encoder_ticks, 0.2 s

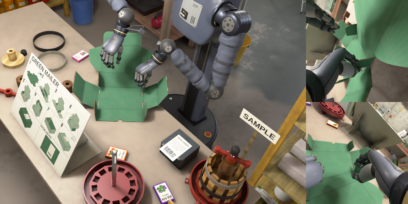R joints 93 36 -102 118 51 -65 77, 502 -50 151, -1 5 -100, 95 30 1, 25, tips 15 27 125, 21 67 126, 4 67 125, -12 67 122, -28 69 109. L joints 12 12 -45 129 -7 -98 11, 402 48 53, 12 23 -96, -87 49 1, 0, tips 15 -41 124, 20 -52 125, 4 -54 125, -13 -48 122, -28 -50 110. Torso joints 689. Base. Camera 1146 917 1140, -47 -50 -73, -79 61 10
3107,2460,888,3396,2630,1311,2927,25,15,27,125,21,67,126,4,67,125,-12,67,122,-28,69,109,2180,2183,1532,3520,1968,937,2178,0,15,-41,124,20,-52,125,4,-54,125,-13,-48,122,-28,-50,110,689,0,0,2048

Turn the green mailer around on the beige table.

3126,2435,884,3423,2624,1213,3048,25,15,27,124,21,67,125,4,66,125,-12,67,122,-28,69,109,2182,2130,1504,3491,1884,896,2232,0,22,-68,110,19,-38,118,5,-43,120,-13,-48,121,-27,-51,109,686,0,0,2048
